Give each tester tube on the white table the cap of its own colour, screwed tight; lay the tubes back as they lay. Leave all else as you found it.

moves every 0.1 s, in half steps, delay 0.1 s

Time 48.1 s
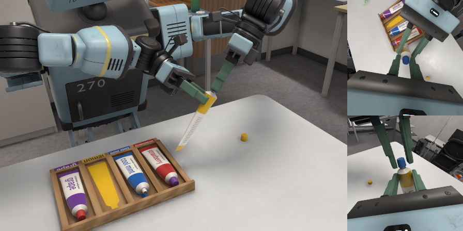C531 R518595422572537441461452422036e417555414 L522589425449582476527542587025e569571508

L500500500442590474500e502520493
L500500500445586475500
L500500500459562480500
Re500500500 L500500500482530491485e500486506
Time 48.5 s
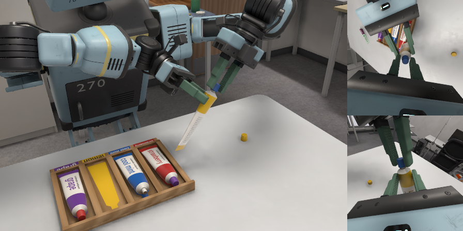C531 R518594422572537441461452422036e417555414 L522589425449582475577557528025e569575507

L498500501515478507500e500464517
L500498500543432521500
L500498500556410527500
L500498500558408526500
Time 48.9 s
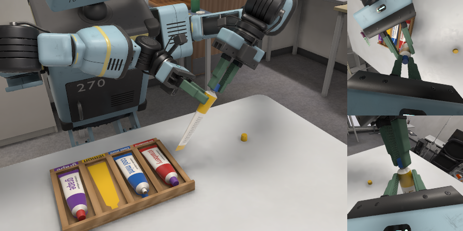C531 R518594422572537441461452422036e416555414 L522589425449582476572557540016e569569509

L498498501558408526500
L498498501559408528500e498484505
L498498501559408528500
L500498500559408528500
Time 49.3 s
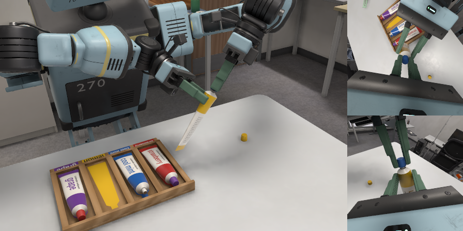C531 R518594422572537441460452422036e416555414 L522589425449582475514536592016e568565511

L500496500559408528500e497484503
L497498499559410528500
L497498499556410527500e496486501
L499498498558410526500
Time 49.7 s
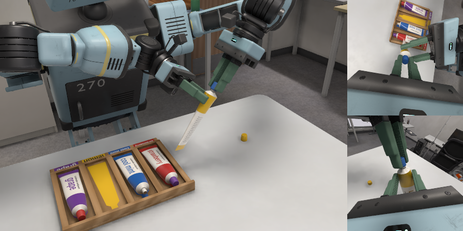C531 R518594422572537441460452422036e416555414 L522589425449582475447492585016e568561512

L500498500559408528500
L499498498559406528500
L499498498557406529500e496482506
L499498498557408529500
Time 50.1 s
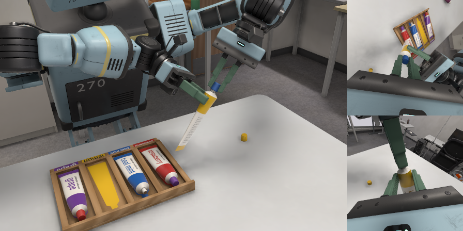C531 R518594422572537441460452422036e416555414 L522589425449583476414454523016e566557513

L499498498559408528500
L499498498559406528500
L499498498558406526500
L499498498558408526500
